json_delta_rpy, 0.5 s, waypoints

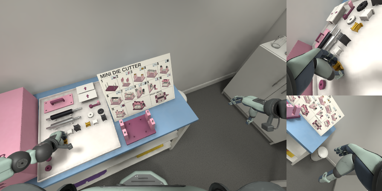R 389 -411 240, 2 -1 -100, 94 34 1, 81, tips 13 -10 103, 18 89 104, 4 90 105, -10 90 102. L 339 422 17, 1 1 -100, -92 -39 -1, 35, tips 13 -15 105, 18 -63 105, 4 -63 105, -11 -63 102. Base. Head 0 55. Camera 124 -1 742, 58 0 -82, -1 -100 0

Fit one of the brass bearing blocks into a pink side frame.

{"right": {"position": {"x": 0.2, "y": -0.4, "z": 0.3}, "rotation": {"roll": 0.4, "pitch": 0.4, "yaw": 0.0}, "thumb": {"thumb_x": 0.0, "thumb_y": -0.2, "thumb_z": 0.0}, "index": {"index_x": -0.1, "index_y": -0.7, "index_z": -0.1}, "middle": {"middle_x": 0.1, "middle_y": 0.5, "middle_z": -0.7}, "ring": {"ring_x": 0.1, "ring_y": 0.0, "ring_z": 0.0}}, "left": {"position": {"x": 0.0, "y": 2.0, "z": 36.0}, "rotation": {"roll": 0.5, "pitch": 0.1, "yaw": -7.9}, "thumb": {"thumb_x": 0.0, "thumb_y": -0.4, "thumb_z": 0.0}, "index": {"index_x": 0.0, "index_y": -0.1, "index_z": 0.0}, "middle": {"middle_x": 0.0, "middle_y": -0.1, "middle_z": 0.0}, "ring": {"ring_x": 0.0, "ring_y": 0.6, "ring_z": 0.0}}, "base": {"forward": 0.1, "left": 0.0, "turn_left": 0.0}}
